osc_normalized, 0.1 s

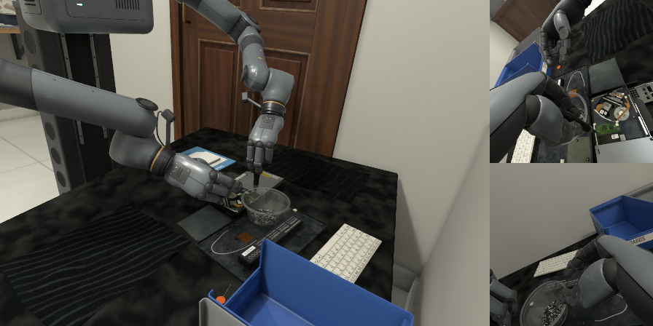R 545 -19 634, 30 81 -50, 94 -35 1, 8, tips 17 29 123, 25 64 125, 6 44 75, -13 40 67. L 521 123 617, 2 2 -100, -33 95 1, 8, tips 16 -34 123, 25 -58 124, 6 -58 124, -14 -43 56. Base. Camera 883 -468 960, -50 74 -44, 81 59 7

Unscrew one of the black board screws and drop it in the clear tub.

[0.000, 0.000, 0.000, 0.000, 0.000, 0.000, 0.83, 0.000, 0.000, 0.000, 0.000, 0.000, 0.000, 0.000, 0.000, 0.000, 0.000, 0.000, 0.000, 0.001, 0.010, -0.004, 0.001, 0.001, 0.274, 1.00, 0.000, 0.000, 0.000, 0.000, 0.000, 0.000, 0.000, 0.000, 0.000, 0.000, 0.000, 0.000, 0.000, 0.000, 0.000]
